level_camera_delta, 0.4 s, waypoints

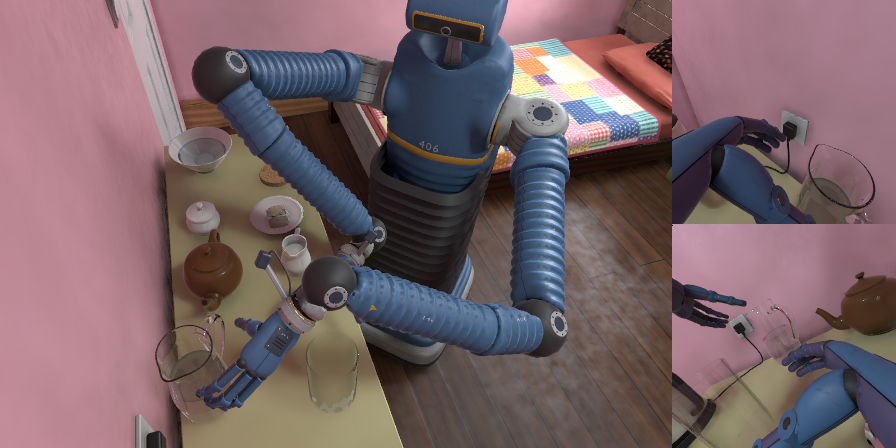R -18 894 538, 1 25 -97, -100 0 -1, 116, tips 15 -27 139, 23 111 142, 6 111 142, -11 112 137. L -192 752 380, -69 70 18, 26 0 97, 116, tips 15 27 139, 23 -111 142, 6 -111 142, -11 -112 137. Camera 987, 0 74 67, 100 0 0

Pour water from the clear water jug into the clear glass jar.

R501499500500500500500 L488522503500501500500
